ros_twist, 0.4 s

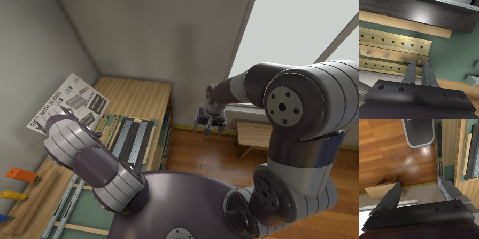R 345 -60 332, 0 0 -100, 0 100 0, 94. L 296 580 59, 0 0 -100, -100 0 0, 20. Base. Camera 12 13 889, 55 8 -83, 15 -99 0

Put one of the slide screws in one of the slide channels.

right_twist: {linear: {x: 0.000, y: 0.000, z: 0.000}, angular: {x: 0.00, y: 0.00, z: 0.00}}
right_gripper: {position: 0.094}
left_twist: {linear: {x: 0.000, y: -0.003, z: -0.040}, angular: {x: 0.00, y: 0.00, z: 0.00}}
left_gripper: {position: 0.020}
cmd_vel: {linear: {x: 0.000, y: 0.000}, angular: {z: 0.000}}
